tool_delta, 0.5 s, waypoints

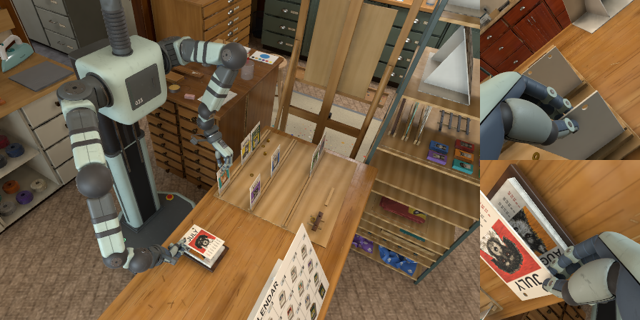R -157 976 562, 52 13 85, -2 99 -14, 0, tips 13 36 104, 19 46 105, 6 45 105, -8 30 51. L -31 916 871, -3 96 -27, -88 10 47, 0, tips 13 -34 105, 20 -44 105, 5 -45 105, -9 -34 54. Base. Camera 1048, 3 71 71, 100 -4 0

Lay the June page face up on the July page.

R499514502500500500501t502518492i498491496m499491495r500500500 L500500500t502484493i498507496m499506496r500500497 B500500500
